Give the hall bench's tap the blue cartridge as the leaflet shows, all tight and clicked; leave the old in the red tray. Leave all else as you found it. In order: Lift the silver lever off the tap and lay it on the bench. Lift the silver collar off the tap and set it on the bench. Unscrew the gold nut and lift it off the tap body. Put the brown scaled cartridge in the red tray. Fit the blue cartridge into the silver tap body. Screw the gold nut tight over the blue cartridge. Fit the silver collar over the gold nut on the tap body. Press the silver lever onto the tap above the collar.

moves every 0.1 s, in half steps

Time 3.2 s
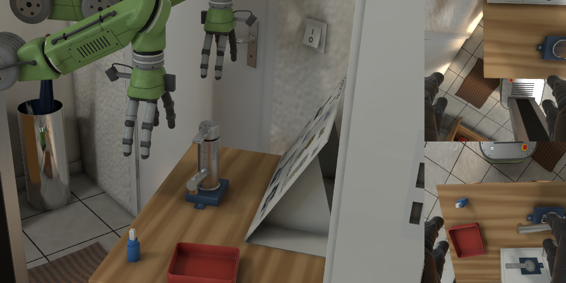C526 R471638541500600500529500596126t518426647i518574647m482574647r482426647e398601545 L507632636500600500471500404126t518574647i518426647m482426647r482574647e434596640

R498498500 L498498499t500499500i500501500m500501500r500499500
Rt500506500i500494500m500494500r500506500 L497500488500510500500t500494500i500506500m500506500r500494500
Rt500512500i500489500m500489500r500511500 L495502470500524500500t500488500i500512500m500512500r500488500
R498500499t500511500i500489500m500489500r500511500 L494504442500546500500t500489500i500512500m500512500r500488500
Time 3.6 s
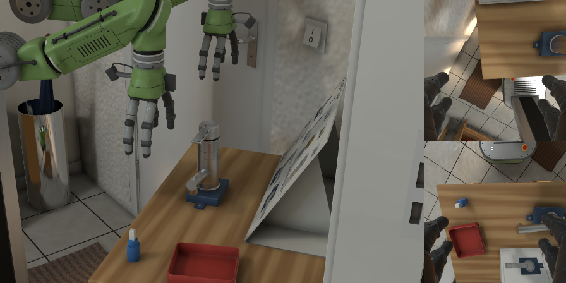C526 R471638541500600500529500596115t518435647i518565647m482565647r482435647e399601545 L507633632500600500460500408114t518565647i518435647m482435647r482565647e434596639

Rt500509499i500489499m500489499r500511499 L491506414500568500500t500491500i500511500m500511500r500489500
Rt500506500i500489500m500489500r500511500 L490506393500584500500t500494500i500511500m500511500r500489500
Rt500505500i500489500m500489500r500511500 L490508387500590500500t500495500i500511500m500511500r500489500
Rt500506500i500488500m500488500r500512500 L490506385498592500500t500495500i500511500m500511500r500489500
